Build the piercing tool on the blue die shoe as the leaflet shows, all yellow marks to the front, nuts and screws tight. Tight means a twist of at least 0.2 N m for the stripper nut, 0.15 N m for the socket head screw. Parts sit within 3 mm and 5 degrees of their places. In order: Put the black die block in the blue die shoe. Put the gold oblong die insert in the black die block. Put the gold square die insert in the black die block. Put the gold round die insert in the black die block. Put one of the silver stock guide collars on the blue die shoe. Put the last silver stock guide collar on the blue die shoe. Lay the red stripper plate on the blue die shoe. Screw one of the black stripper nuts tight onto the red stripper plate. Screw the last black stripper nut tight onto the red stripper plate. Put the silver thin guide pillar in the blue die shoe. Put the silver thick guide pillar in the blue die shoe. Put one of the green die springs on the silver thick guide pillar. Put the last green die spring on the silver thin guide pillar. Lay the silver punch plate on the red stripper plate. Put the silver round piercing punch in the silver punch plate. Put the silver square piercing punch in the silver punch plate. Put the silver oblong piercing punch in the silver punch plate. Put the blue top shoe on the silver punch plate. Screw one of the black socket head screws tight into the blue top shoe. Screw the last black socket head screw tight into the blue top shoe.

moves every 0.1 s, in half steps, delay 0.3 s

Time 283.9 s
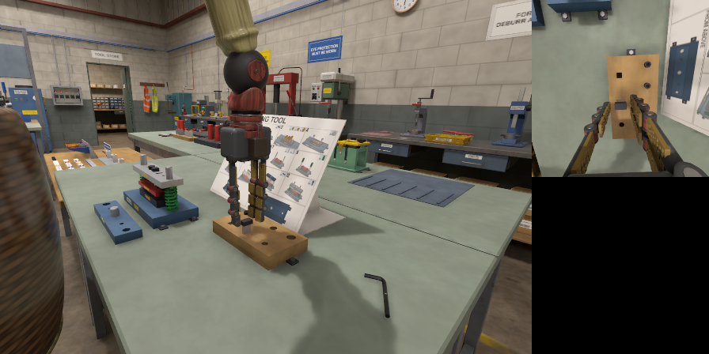C515 R490557381499600500575500566039e454392357

hold
hold
hold
hold
hold
hold
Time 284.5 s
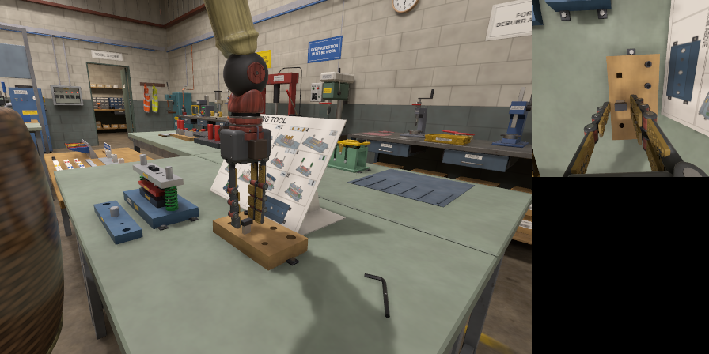C515 R490558381500600500575500566039e454392357

hold
hold
hold
hold
hold
hold
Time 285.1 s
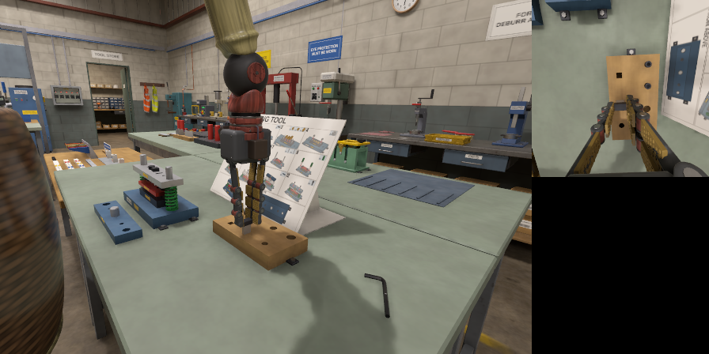C515 R490558381500600500575500566024e454392357

hold
R498486499
R498474499
R498454499
R496436500
R488416503
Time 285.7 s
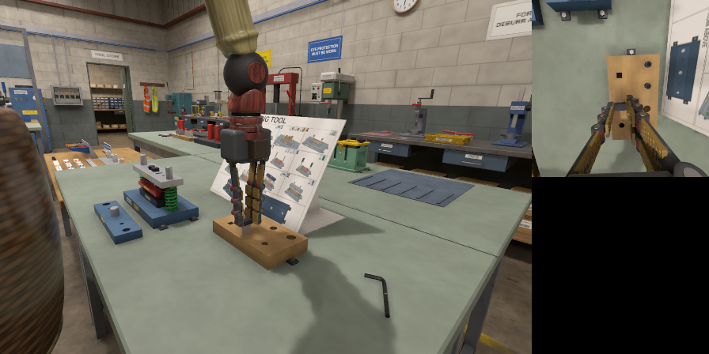C515 R490557381499600500575500566023e453392356

R478402510
R461398525
R441404540
R424422555
R410442562
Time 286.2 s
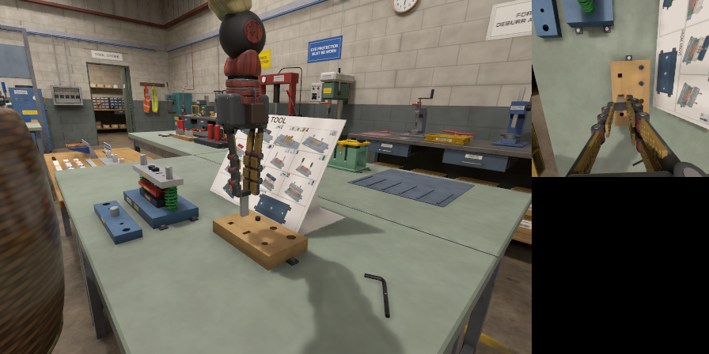C515 R489539382500600501575499566023e443379351

R404460567
R401474568
R398486569
R398492569
R398498569
